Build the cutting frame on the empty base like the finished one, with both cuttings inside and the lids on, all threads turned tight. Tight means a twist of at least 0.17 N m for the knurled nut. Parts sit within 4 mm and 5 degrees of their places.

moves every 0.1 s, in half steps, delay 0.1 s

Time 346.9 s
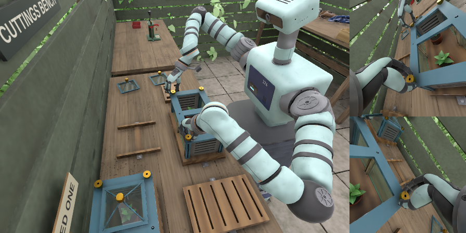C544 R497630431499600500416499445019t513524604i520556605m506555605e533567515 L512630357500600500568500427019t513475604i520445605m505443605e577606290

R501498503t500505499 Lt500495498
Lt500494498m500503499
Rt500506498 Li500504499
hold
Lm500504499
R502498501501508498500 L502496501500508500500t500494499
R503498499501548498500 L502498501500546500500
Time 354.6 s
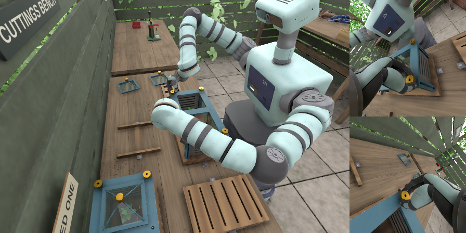C544 R496631431500600499472501596017t511525604i520554606m506555605e519562476 L512631357500600501411500455017t513476604i520447605m506445605e551588312

R502496501500610500500 L503498503499612502500
R503496503500610500500 L503496503497612501500
R503498503500610500500e479556504 L503496503497614501500
R501498503500610500500e481556518 L504498502497614501500
R501498503500610500500 L504498502499614502500
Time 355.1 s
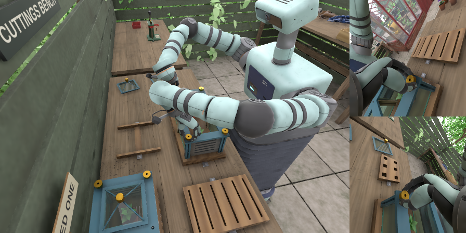C544 R496631431500600500563500578017t512525604i520555605m506555605e515574475 L512631358500600501412500547017t514476604i520447605m506445605e547569328

R504498502499610502500 L506496501499614502500
R504498502499610502500e494572565 L504496500499612502500e517468492
R503498503498610499500 L504498500499612502500t498492498m499503499
R504498502497612501500 L504498500499612502500
R504498502499612502500t504509498 L504498500500612500500
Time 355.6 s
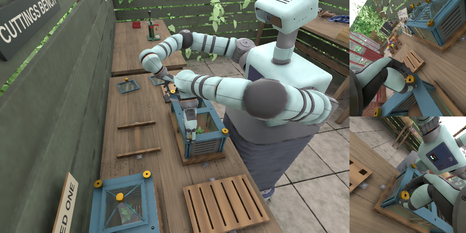C544 R496631431500600500599500483017t512525604i520555605m506555605e515593493 L512631358500600500500500600018t514476604i520447605m505445605e554559325

R502498501499612502500 L504498500500614500500
R503498499497612501500 L505498498500614500500
R504498500497612501500 L505498498502612501500
R504498500499610502500e539540561 L503498497502612501500
R503498497499610502500 L503498497502612501500t497491497
